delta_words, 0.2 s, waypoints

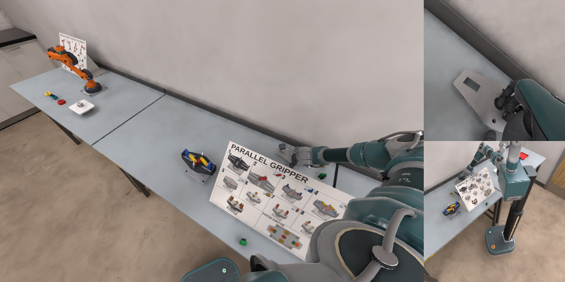R 420 717 463, -1 100 0, 50 1 87, 24, tips 17 20 106, 16 74 108, 6 44 74, -10 40 66, -22 40 59. Base. Camera 1515, 0 76 65, 100 0 0

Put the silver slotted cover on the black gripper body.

R right 1 down 1 tipaway 0 close 1t500500500i500498500m500500500r500500500l500500500 B500500500
